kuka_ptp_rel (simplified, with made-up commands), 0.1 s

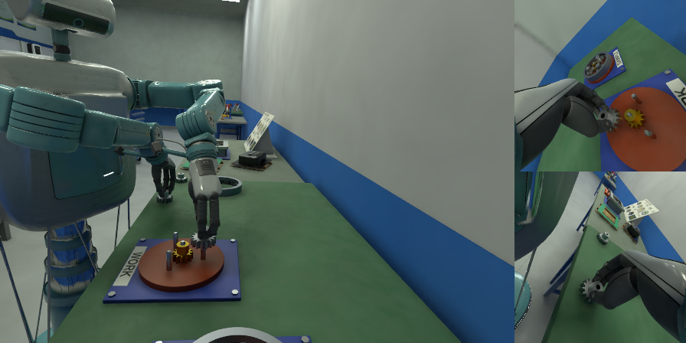R joints 92 1 -104 109 73 -42 12, 269 146 913, 0 0 -100, -19 98 0, 15, tips 15 32 123, 23 61 125, 7 63 124. L joints 101 5 -104 74 72 -46 41, 575 -80 969, 3 -1 -100, -78 63 -2, 14, tips 15 -32 124, 24 -61 126, 6 -61 125. Torso joints 305. Base. Camera 857 -493 1231, -37 89 -27, 91 41 7

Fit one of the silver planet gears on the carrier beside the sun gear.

R: GRIP(0.0)
L: PTP_REL {A1 -0.73, A2 -0.17, A3 -0.26, A4 -0.33, A5 -0.71, A6 0.46, A7 0.23}
L: GRIP(0.3)
